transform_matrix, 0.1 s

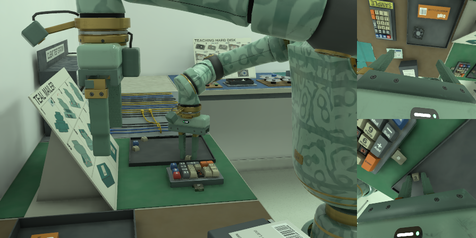R 433 -128 20, 1 1 -100, 91 -41 1, 25. L 575 385 257, 0 0 -100, 0 -100 0, 110. Base. Camera 495 866 408, -3 -96 -27, -100 3 0
right matrix: 0.413 0.911 0.012 0.433 0.911 -0.413 0.006 -0.128 0.010 0.008 -1.000 0.020; gripper: 0.025
left matrix: 1.000 0.000 -0.001 0.575 0.000 -1.000 -0.001 0.385 -0.001 0.001 -1.000 0.257; gripper: 0.110
base: 0.000 0.000 0.000

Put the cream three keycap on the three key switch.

right matrix: 0.413 0.911 0.012 0.433 0.911 -0.413 0.005 -0.129 0.010 0.009 -1.000 0.018
